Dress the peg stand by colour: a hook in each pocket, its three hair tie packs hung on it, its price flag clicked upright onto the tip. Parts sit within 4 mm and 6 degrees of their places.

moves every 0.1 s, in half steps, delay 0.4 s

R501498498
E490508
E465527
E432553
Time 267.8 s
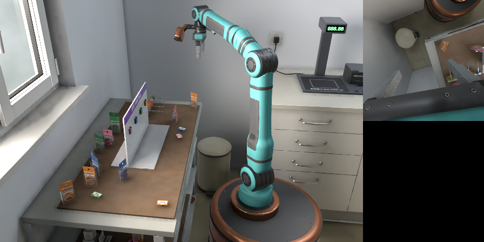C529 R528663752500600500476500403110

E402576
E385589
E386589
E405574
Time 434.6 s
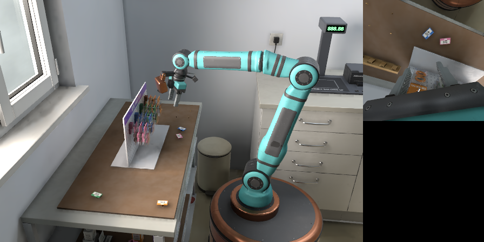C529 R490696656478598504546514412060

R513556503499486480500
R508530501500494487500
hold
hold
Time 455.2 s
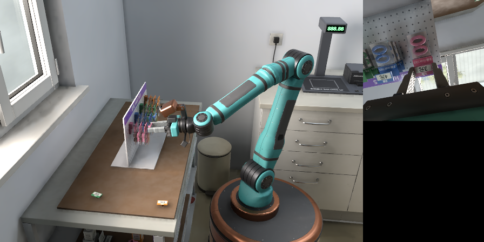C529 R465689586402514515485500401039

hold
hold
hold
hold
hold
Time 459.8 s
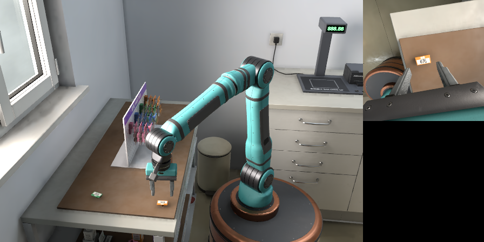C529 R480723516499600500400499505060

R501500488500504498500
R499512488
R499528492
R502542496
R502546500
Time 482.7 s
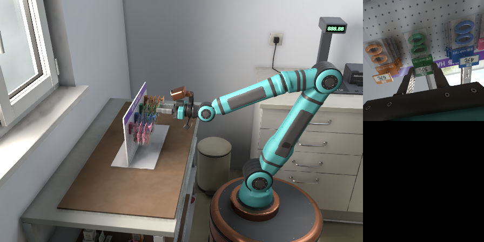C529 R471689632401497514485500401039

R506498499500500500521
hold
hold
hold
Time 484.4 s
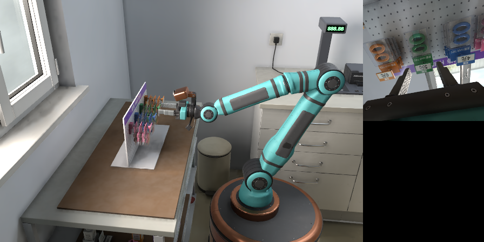C529 R475689632401496514486500401060

R545484491
R523492494
hold
R502498500
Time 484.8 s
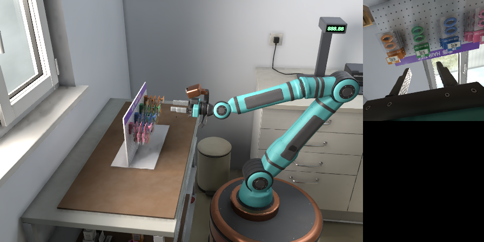C529 R490684630401496515485500401060

hold
hold
hold
hold
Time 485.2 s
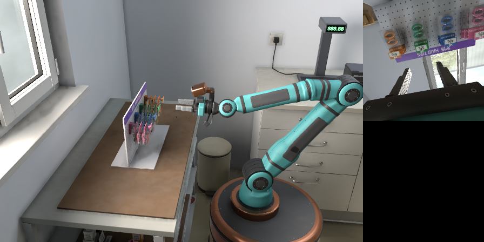C529 R494683629401496514486500401060

hold
hold
hold
hold
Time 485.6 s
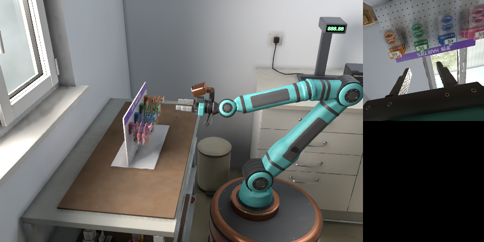C529 R494683629401496514486500401060

hold
hold
hold
hold
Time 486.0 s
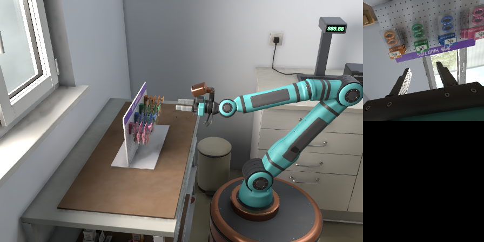C529 R494683629401496514486500401060

done
